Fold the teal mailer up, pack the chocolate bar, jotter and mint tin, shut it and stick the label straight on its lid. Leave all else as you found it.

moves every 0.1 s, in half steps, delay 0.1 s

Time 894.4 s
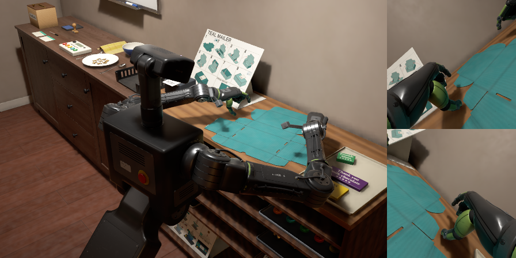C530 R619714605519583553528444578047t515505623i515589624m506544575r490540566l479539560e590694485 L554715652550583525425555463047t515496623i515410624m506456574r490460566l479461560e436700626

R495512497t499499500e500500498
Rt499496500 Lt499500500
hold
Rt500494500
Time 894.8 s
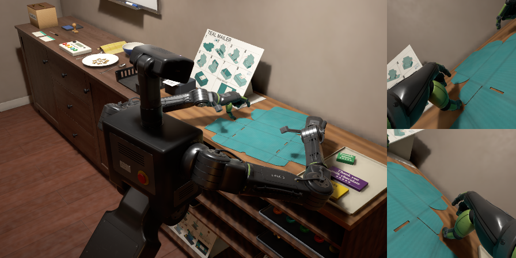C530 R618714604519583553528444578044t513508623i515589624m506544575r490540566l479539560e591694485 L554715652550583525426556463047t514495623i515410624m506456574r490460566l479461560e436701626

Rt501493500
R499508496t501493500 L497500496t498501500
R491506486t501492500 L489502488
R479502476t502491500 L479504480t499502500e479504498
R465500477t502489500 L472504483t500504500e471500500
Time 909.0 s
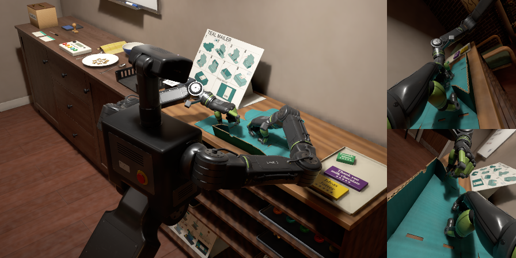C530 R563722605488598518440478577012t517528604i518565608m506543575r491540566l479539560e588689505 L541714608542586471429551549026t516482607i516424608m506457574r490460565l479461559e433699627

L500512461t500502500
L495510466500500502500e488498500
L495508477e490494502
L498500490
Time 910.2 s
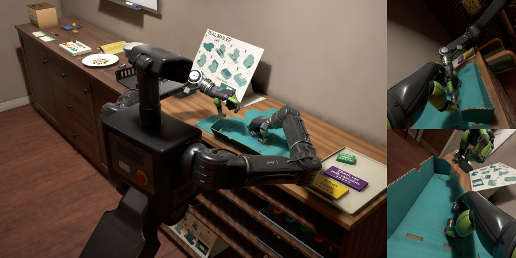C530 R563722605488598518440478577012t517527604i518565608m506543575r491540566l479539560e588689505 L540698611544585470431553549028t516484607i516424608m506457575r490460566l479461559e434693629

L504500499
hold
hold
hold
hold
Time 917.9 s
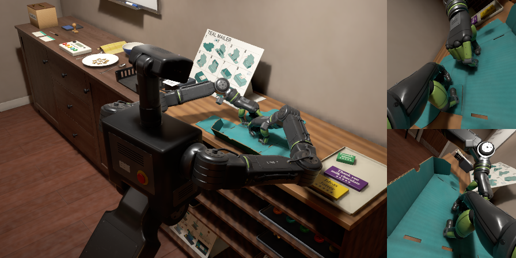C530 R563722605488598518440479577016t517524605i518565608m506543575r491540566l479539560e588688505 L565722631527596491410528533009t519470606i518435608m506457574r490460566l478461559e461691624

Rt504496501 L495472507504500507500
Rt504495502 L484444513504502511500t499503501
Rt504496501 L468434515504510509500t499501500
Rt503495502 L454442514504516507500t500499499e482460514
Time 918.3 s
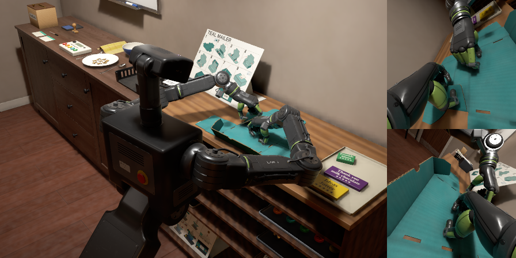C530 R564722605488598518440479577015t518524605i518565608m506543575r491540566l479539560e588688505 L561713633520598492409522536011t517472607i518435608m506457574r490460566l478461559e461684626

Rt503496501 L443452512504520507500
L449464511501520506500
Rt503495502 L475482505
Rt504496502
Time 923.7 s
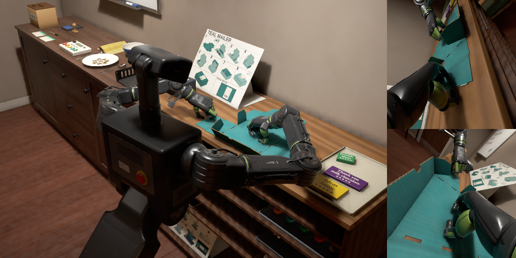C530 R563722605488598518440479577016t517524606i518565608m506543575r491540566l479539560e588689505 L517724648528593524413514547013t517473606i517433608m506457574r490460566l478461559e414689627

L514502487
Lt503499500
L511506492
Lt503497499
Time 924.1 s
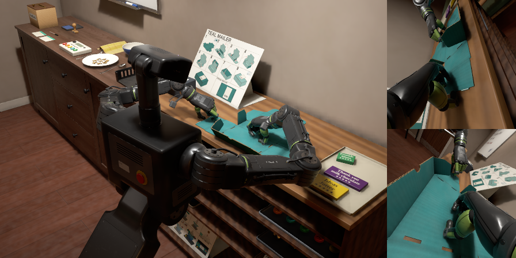C530 R563722605488598518440479577016t517523606i518565608m506543575r491540566l479539560e588689505 L518724648528593525413514547017t516476608i517433608m506457574r490460566l478461559e414689628

Lt503496498
Lt504495498
Lt504494498
L509502492t504493497
L509496492
L511488492t504492497
L510480490t503491496
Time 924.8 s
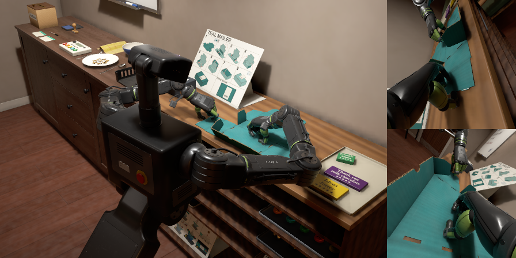C530 R563722605488598518440479577016t518523606i518565608m506543575r491540566l479539560e588689505 L518722648528593524413514547017t518477608i517433608m506457574r490460566l478461559e415689628

L512472487t503490496
L514466487e505482505
L519462484t503489495
L520460479t503489496
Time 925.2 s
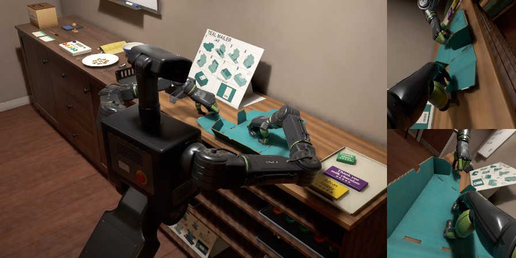C530 R563722605488598518440479577016t518523606i518565608m506543575r491540566l479539560e588689505 L519716647528593524413514547015t518475606i517433608m506457574r490460566l478461559e416685629

L522458477496500503500
L526456476491500506500t502493499
L526454478489500506500t499502502
L527454474489502506500t497506502
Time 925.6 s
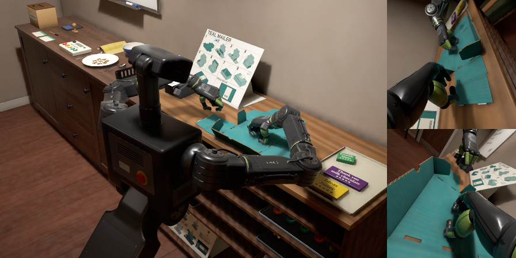C530 R564722605488598518440479577015t518524606i518565608m506543575r491540566l479539560e588688505 L524706641526595519413514546007t520467604i517433608m506457574r490460566l478461559e422682630

L531458471489502506500t498506502
L536462466487502507500
L539468463487502507500
L541474463489502506500
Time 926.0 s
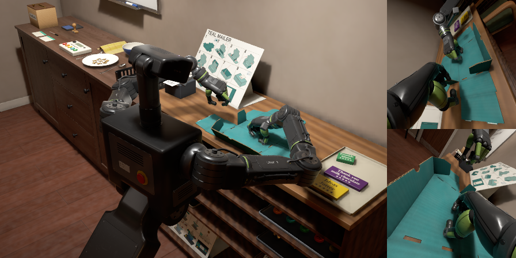C530 R563722605488598518440479577016t518524606i518565608m506543575r491540566l479539560e588688505 L531698634521597510413515547012t518472606i517433608m506457574r490460566l478461559e432679631

L528464476493500506500
L505446497496500503500e513468501
L495454507
hold
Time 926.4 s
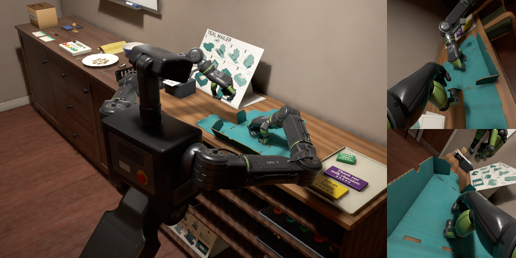C530 R563722605488598518440479577016t518524606i518565608m506543575r491540566l479539560e588688505 L533689631519598506413514546012t518472606i517433608m506457574r490460566l478461559e436673632

L502498500
L504500499
hold
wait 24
L478530523507498496500
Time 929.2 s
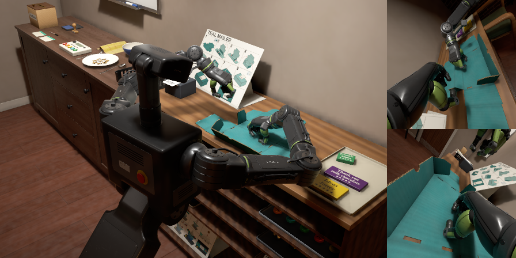C530 R563722605488598518440479577016t518523606i518565608m506543575r491540566l479539560e588688505 L533689632519598506413514546012t518472606i517433608m506457574r490460566l478461559e436673632

L455560548513496493500
L445572559514496491500
L448570556516498490500
L453572551515498493500
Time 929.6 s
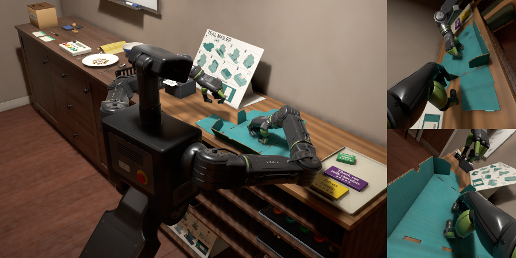C530 R563722605488598518440479577016t518523606i518565608m506543575r491540566l479539560e588688505 L521703644525595518412515546013t518472606i517433608m506457574r490460566l478461559e421681630

L462574543513498493500
L479578527
L494576509504500499500e482520492
L502560502
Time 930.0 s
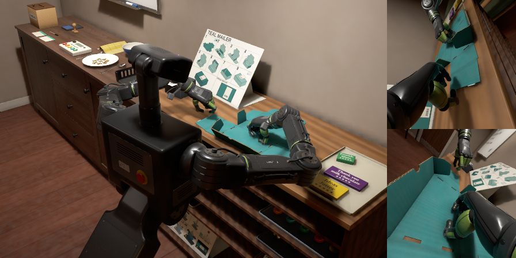C530 R563722605488598518440479577016t518523606i518565608m506543575r491540566l479539560e588688505 L515720650528593524412515546013t518472606i517433608m506457574r490460566l478461559e413687627

L504538499
L504520499
hold
Lt500501501
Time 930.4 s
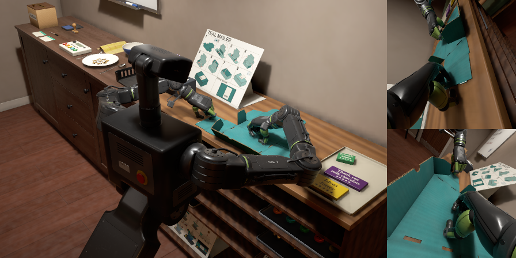C530 R563722605488598518440479577016t517524606i518565608m506543575r491540566l479539560e588688505 L515724650528593525412514546012t517472605i517433608m506457574r490460566l478461559e412688627

Li500501500
hold
Lt501502502
L505508497
L512506491
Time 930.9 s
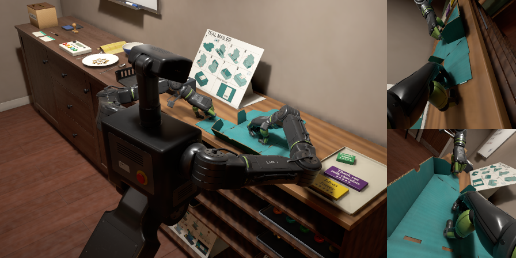C530 R563722605488598518440479577016t517523606i518565608m506543575r491540566l479539560e588688505 L515724650528593525412514546012t517472606i517434607m506457574r490460566l478461559e412688627

L518504486t501502502
L519504482
L517502484
Lt502501501
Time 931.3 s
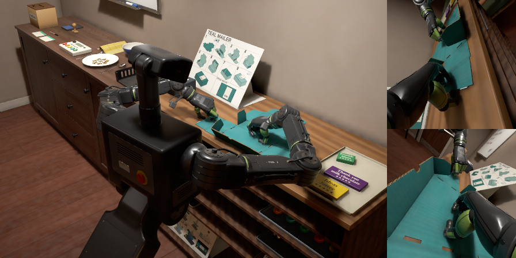C530 R563722605488598518440479577016t517523606i518565608m506543575r491540566l479539560e588688505 L518724648528593525412514546015t516475608i517434608m506457574r490460566l478461559e414689627

hold
Lt503499500
Lt503498499
hold
Lt503497499
L509502494t503496499
L509498494
L509492492t504495498
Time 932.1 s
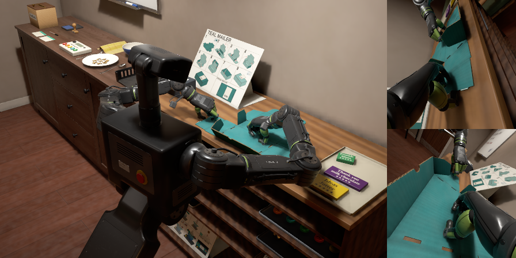C530 R563722605488598518440479577016t518523606i518565608m506543575r491540566l479539560e588688505 L518724648528593525412514546015t517475608i517434608m506457574r490460566l478461559e414689628

L509482492
L510474490t503494497
L512470487t503493497
L514466487t502493497
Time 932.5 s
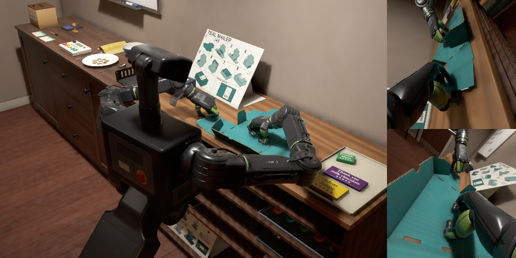C530 R563722605488598518440479577016t518523606i518565608m506543575r491540566l479539560e588688505 L518720647528593525412514546015t518475607i517434608m506457574r490460566l478461559e415687628

L515460485
L519458482498500502500t502494498
L522454479493500504500
L526454476489502504500
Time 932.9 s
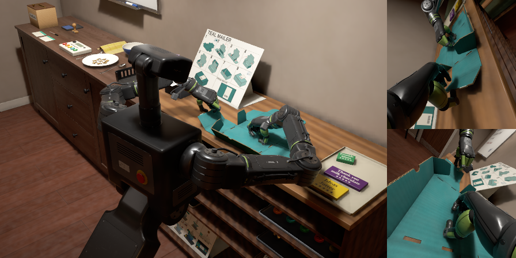C530 R563722605488598518440479577016t518523606i518565608m506543575r491540566l479539560e588688505 L521711645527593524412514546012t518472605i517434608m506457574r490460566l478461559e419684629

L529454472489502506500e535476509
L532456467489502506500t501497500
L537458464487502507500
L541464461488502509500t501499501
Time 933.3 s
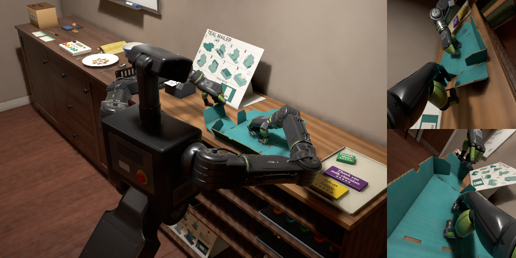C530 R563722605488598518440479577016t518523606i518565608m506543575r491540566l479539560e588688505 L528701637523596513413515546009t518470605i517434608m506457574r490460566l478461559e427680631

L543472460488502509500t500500501
L534468468489500506500t500501500
L514452489t500501500
L499448504t500501500
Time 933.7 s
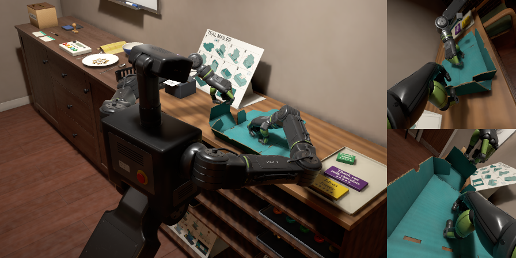C530 R564722605488598518440479577016t518524606i518565608m506543575r491540566l479539560e588688505 L534692631519598506412514546011t518471606i517434608m506457574r490460566l478461559e436676632

L497470505t499501500
L500492502t499502500
hold
hold
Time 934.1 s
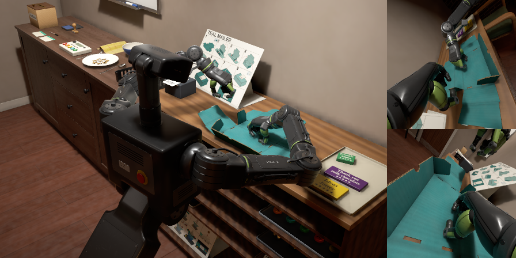C530 R563722605488598518440479577016t518523606i518565608m506543575r491540566l479539560e588688505 L533689632519598506412514546012t518472606i517434608m506457574r490460566l478461559e437674632

hold
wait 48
R503502485504502507500 L533524481494508499500
R503460477504506507500t501498501i500501500 L562548465485514499500e548524494
R505418474510508510500t499502500 L573556456484516499500t500497499i500503499m500500499r500500499l500500499
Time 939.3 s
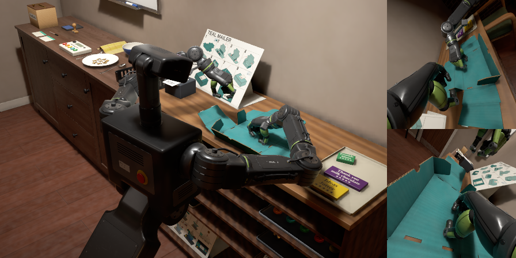C530 R564719603487598517442479578019t520520607i518565608m506543575r491540566l479539560e589687503 L540694628520598500415517549012t517473606i517434608m506457574r490460566l478461559e442677631

R499404464512506510500t497504500i499504500 L564552454485516497500t500499500i500500501m500500501r499500500l501500500
R492426442517500513500t498503500 L553560458485514497500t500498500i500502500m500500499
R488452425524494517500t498497500i499507500 L544572466489510498500t500501500i500500501m500500501l500500501
R489470419527490521500e505528405 L532584475494506499500t500498500i500503499m500500499l500500499
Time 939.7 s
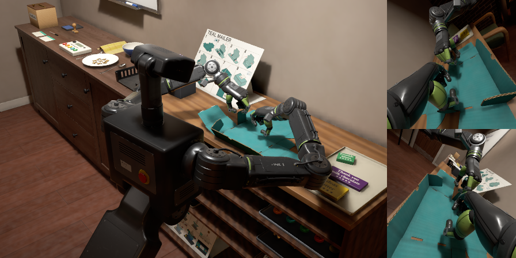C530 R563704594480594527445466576017t517524607i517569608m506543575r491540566l479539560e592686488 L551706620520597488420523555010t517471606i517435608m506457574r490460566l479461559e454686628

R489478417527490523500t499495500i499505500 L519586484t500500501i500500499m500500501l500500501
R487482419525490523500t499495500i499505500 L507564492i500500499l501500500
R482486422525488521500t499495501i499505500 L500538498i500499500
R461504431520490516500 L496524501
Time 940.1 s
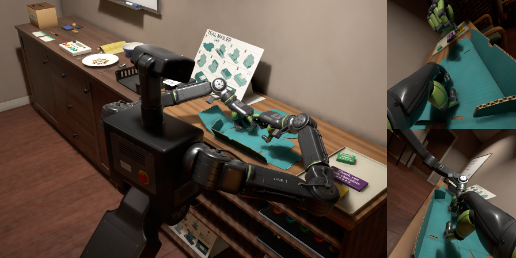C530 R560698574461580545448440561028t516517607i516577608m506543575r491540566l479539560e590693467 L555723617520597486421524556010t517471607i518435607m506457574r490460566l479461560e455693625

R445522442512494510500t500498500 L498524500e498506498
R460520467505496505500 L498534500
L498544500
L498544500t501501500
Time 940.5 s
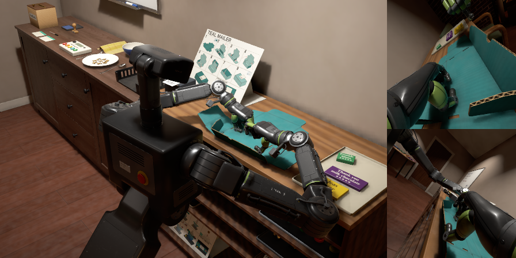C530 R552701566456576549449435556031t516515607i516578608m506543575r491540566l479539560e587695458 L555724617520597487421524556009t517470606i518435607m506457575r490460566l479461559e456692625

L498544500
Lt501502501
Lt501503502
R501500504
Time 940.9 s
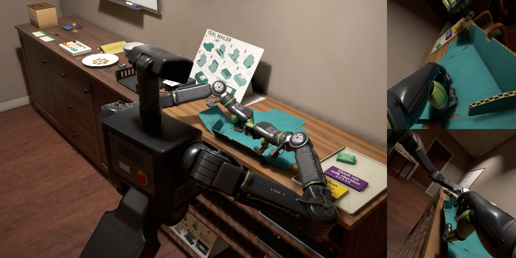C530 R552701566456576548449435556031t516515607i516578608m506543575r491540566l479539560e587695459 L555724617519598489420522556008t517469605i518435607m506457575r490460566l479461559e456692625

Lt501504503
R503512504
R503530505 Lt501504503
R503542505e495512497
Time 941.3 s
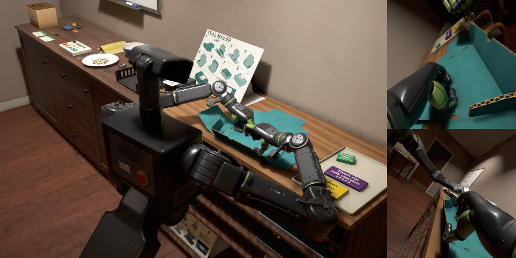C530 R552705566456576548449434556031t516515607i516578608m506543575r491540566l479539560e587697458 L555724617519598489420522556009t517470606i518435607m506457575r490460566l479461559e456692625

R503546505e495512497
R516536509e496512503 Lt501504503
R536518515
R544500524 L498544500
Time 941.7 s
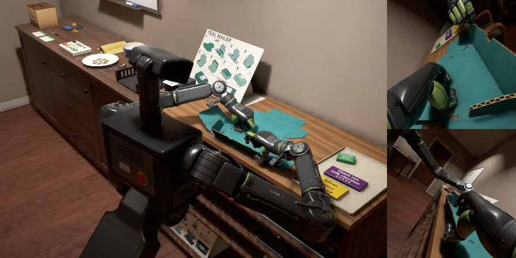C530 R556711567456575549449434556031t516515607i516578608m506543575r491540566l479539560e586699459 L555724617519598489420522556009t517470606i518435607m506457575r490460566l479461559e456692625

R542488534
R534486544500504500500 Lt501504503
R525486550500508500500
R515488554498512498500
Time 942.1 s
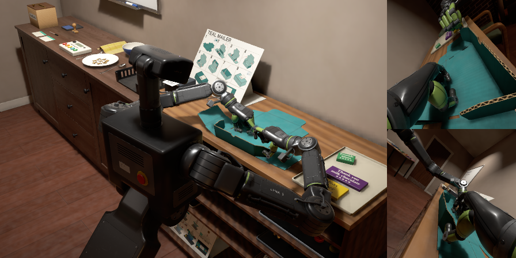C530 R563708577458575550451434558031t517515607i516578608m506543575r491540566l479539560e587700468 L555724617519598489420522556009t517470606i518435607m506457575r490460566l479461559e456692625

R503494554492512493500
R490500551488512490500t499503500i500498500m500500499l500500499e514472536
R479502545485512489500t500505499i501496499m500500497r500500498l500500497
R474508540485510489500r500500497
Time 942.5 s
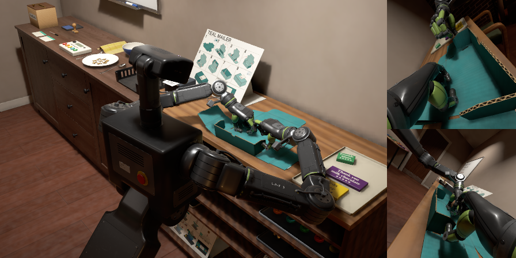C530 R560708587468583546452444568027t516518607i516575607m506544573r491540565l479539558e590696476 L555724617519598489420522556009t517470606i518435607m506457575r490460566l479461559e456692625

R472520541488506490500t500501500i500500499m500500501r499500501l500500501 Lt501504503
R470524533491502494500t500499500i499501500l500500502
R465520518r500500502
R462514504 Lt501505504
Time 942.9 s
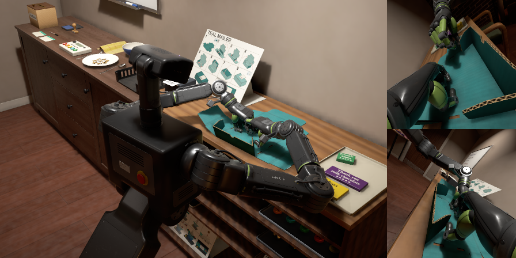C530 R554712592472586541451450571027t516518606i516576607m506543574r490540566l478539559e591694483 L555724617519598489420522556009t518470606i518435607m506457575r490460566l479461559e456692625

R465510497t501499500
R473510496
R483508497
R502488502
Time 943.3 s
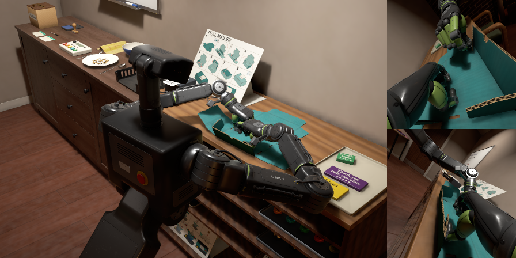C530 R548714590472586542451450571028t516517607i516576607m506543574r490540566l478539559e590694482 L555724617519597489420522556009t518470606i518435607m506457575r490460566l479461559e456692625

R526456509
R545430509i500501500e509466504
R553416499503500504500e509464496
R545430493505500503500
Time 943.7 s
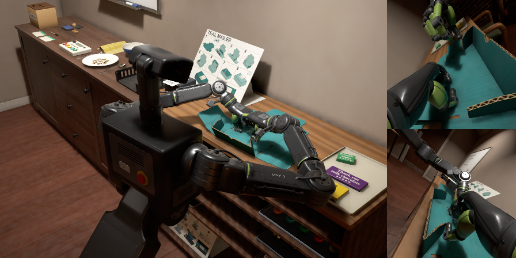C530 R557698590471585543452448570029t517517607i516577607m506543574r490540566l478539559e592689482 L555724617519597489420522556009t518470606i518435607m506457575r490460566l479461559e456692625

R523468495t499500500 Lt500506504
hold
hold
hold
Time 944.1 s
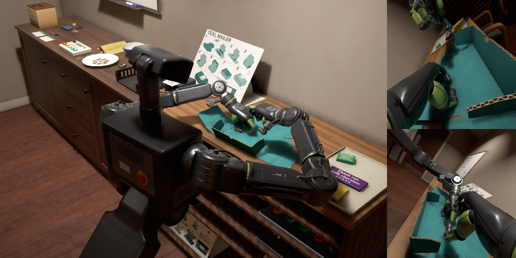C530 R558696590471585544452447570029t516517607i516577607m506543574r490540566l478539559e592687482 L555724617519597489420522556009t518471606i518435607m506457575r490460566l479461559e456692625

hold
R503502505
R504504507
R504506507
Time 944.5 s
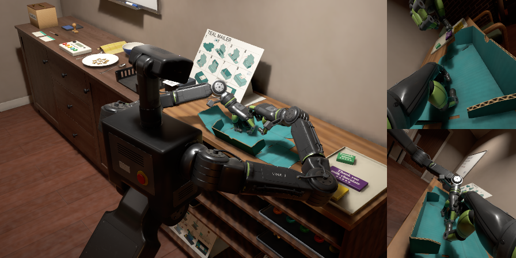C530 R559696590470585544452447570029t516517607i516577607m506543574r490540566l478539559e592688482 L555724617519597489420522556010t517471606i518435607m506457575r490460566l479461559e456692625

hold
hold
hold
R534510505496510491500t501509500i501491501
R567520506492518479500t501512500i501488501
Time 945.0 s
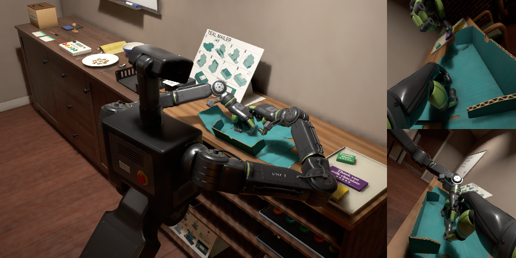C530 R561697591474586543452450572026t516519607i516575608m506543574r490540566l478539559e592687482 L555724617519597489420522556009t517470606i518435607m506457575r490460566l479461559e456692625

R579522508490520473500i501490500 Lt501506504
R579522508490520473500t500501499i500498498m500500499r500501499
R579524508489522476500t500496500i500498500m499500500r500501500
R579526508489522476500t500498500i500498500
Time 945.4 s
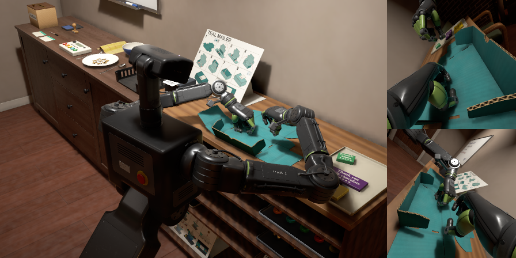C530 R580703591498592539456464583014t516526606i517566607m506543574r490540566l478539559e593683481 L555724617519597489420522556009t518471606i518435607m506457575r490460566l479461559e456692625

R577524508490520473500t501504498i502491497m500500498r500500498l501500498
R575526509490520473500t501503500i500499500m500500501r500499500l501500500e502482510 Lt501507504
R569536508491520475500t500504499i500497499m501500500e502486508
R559548508492516479500t500501501i499504502m500500501r500500501
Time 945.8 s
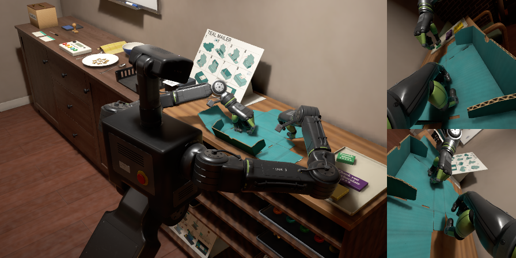C530 R595708592519593532463477590010t517528606i518562607m506543573r490540565l479539559e594680483 L555724617519597489420522556010t518471606i518435607m506457575r490460566l479461559e456692625

R537560509495510487500 Lt500506504
R512566508
R501554506m500500501
R500534502
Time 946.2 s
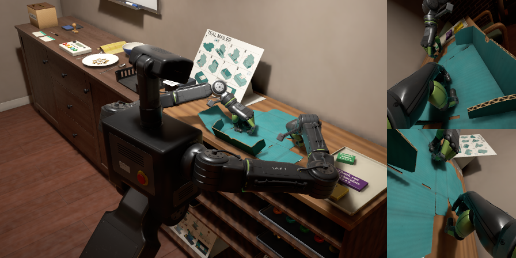C530 R602722593528592528467482593010t517529606i518565608m506543574r490540566l479539559e593684484 L555724617519597489420522556010t518471606i518435607m506457575r490460566l479461559e456692625

R500518502
hold
Rt501499501
R501508504498500500500
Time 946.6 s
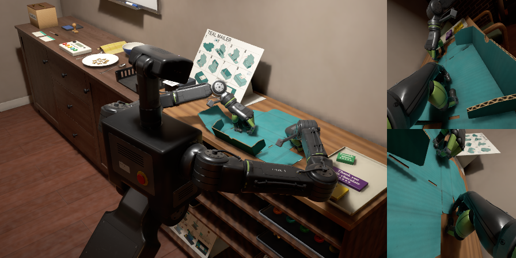C530 R602723593528592528467482593009t516530605i518565608m506543574r490540566l479539559e593685483 L555724617519597489420522556010t517471606i518435607m506457575r490460566l479461559e456692625

Rt502499502
hold
R496506509
R489504517t502498502
R486504519 Lt501506503
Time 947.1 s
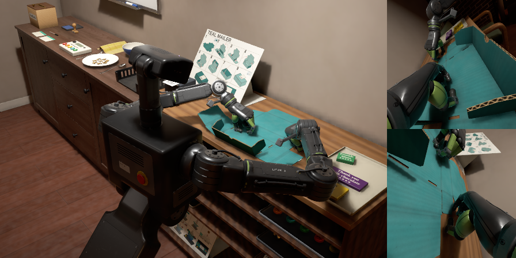C530 R601723594529592527467482593010t517529606i518565608m506543574r490540566l479539559e593685485 L555724617519597489420522556010t517471606i518435607m506457575r490460566l479461559e456692625

R485504517
R490504512
hold
R494506509t503501499
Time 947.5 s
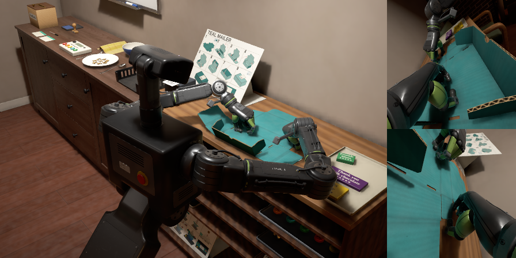C530 R599722596529592527468483593012t516527608i518565608m506543574r490540566l479539559e593684486 L555724617519598489420522556011t517472606i518435607m506457575r490460566l479461559e456692625

Rt503502499 L496544503493502497500t502504502
hold
Rt504503499 Lt502503502
Rt504504498 L494546501t502503501
R493500508
R494494509t504505498 Lt502502501
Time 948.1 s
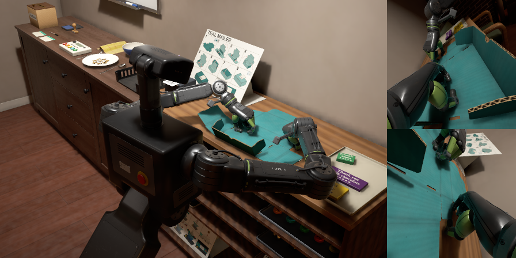C530 R600722596529592527467483593013t517527607i518565608m506543574r490540566l479539559e593684486 L556724617519597489421522557011t518472606i518435607m506457575r490460566l479461559e456692625

R492486510
R490476510t503506497
R486472513t503507496 L494544501t502501500
R483474516501500504500t503508496
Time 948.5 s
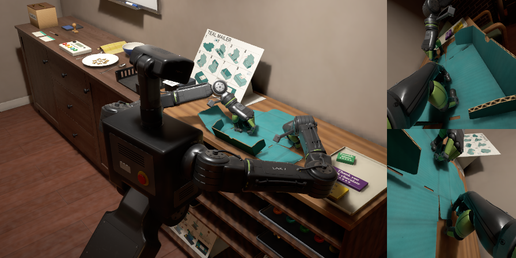C530 R599719596529592527467483593013t518526608i518565608m506543574r490540566l479539559e593683487 L556724617519598489421522557010t518471605i518435607m506457575r490460566l479461559e456692625

R478474523500498508500t503508496
R473476528496498511500t504509496
R467484536495496513500e497484533
R462494541495496517500t505508497e494492542
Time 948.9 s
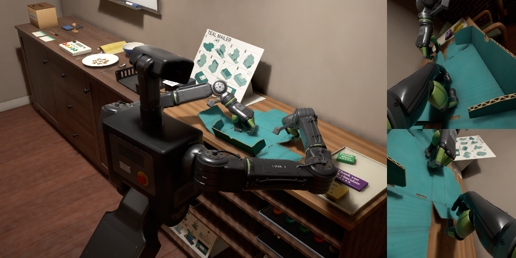C530 R597712599524594526468482593011t516529604i518565608m506543574r490540566l479539559e593680492 L555724617519598489421522557010t518471604i518435607m506457575r490460566l479461559e456692625

R456506546497496523500t505507499e491506545 Lt502502502
R457516548497496525500t505502502 Lt502502502
R458524545499494525500t504497505
R462516543501494526500t501496504
